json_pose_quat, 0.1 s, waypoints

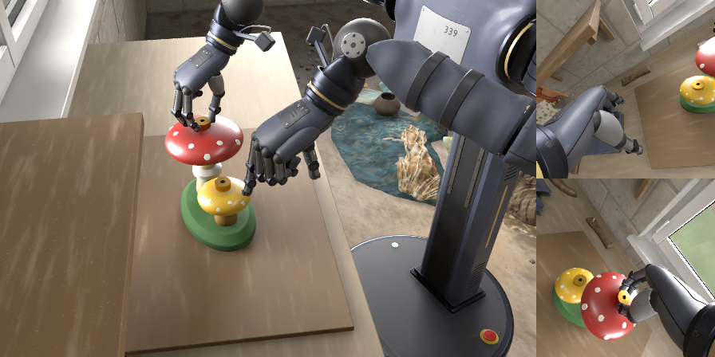R 538 -144 214, 0 0 -100, 100 5 0, 21, tips 13 29 124, 24 65 125, 6 65 124, -10 43 56, -22 42 51. L 541 140 275, 0 0 -100, -98 18 0, 62, tips 15 7 124, 15 -97 126, 6 -43 74, -10 -40 66, -22 -39 60. Base. Camera 859 674 793, -38 -67 -64, -87 50 -1
{"right": {"position": [0.538, -0.144, 0.214], "rotation": [0.002, -0.690, -0.724, -0.002], "gripper": 0.021, "thumb": [0.013, 0.029, 0.124], "index": [0.024, 0.065, 0.125], "middle": [0.006, 0.065, 0.124], "ring": [-0.010, 0.043, 0.056], "little": [-0.022, 0.042, 0.051]}, "left": {"position": [0.541, 0.140, 0.275], "rotation": [0.001, 0.642, -0.767, -0.001], "gripper": 0.062, "thumb": [0.015, 0.007, 0.124], "index": [0.015, -0.097, 0.126], "middle": [0.006, -0.043, 0.074], "ring": [-0.010, -0.040, 0.066], "little": [-0.022, -0.039, 0.060]}, "base": [0.000, 0.000, 0.000]}

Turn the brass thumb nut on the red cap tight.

{"right": {"position": [0.539, -0.144, 0.214], "rotation": [-0.002, -0.737, -0.676, 0.000], "gripper": 0.007, "thumb": [0.024, 0.061, 0.110], "index": [0.021, 0.049, 0.120], "middle": [0.006, 0.051, 0.118], "little": [-0.021, 0.041, 0.051]}, "left": {"rotation": [0.002, 0.642, -0.767, 0.003], "thumb": [0.014, 0.007, 0.124], "index": [0.014, -0.100, 0.125], "ring": [-0.010, -0.041, 0.065], "little": [-0.021, -0.039, 0.059]}, "base": [0.000, 0.000, -0.001]}
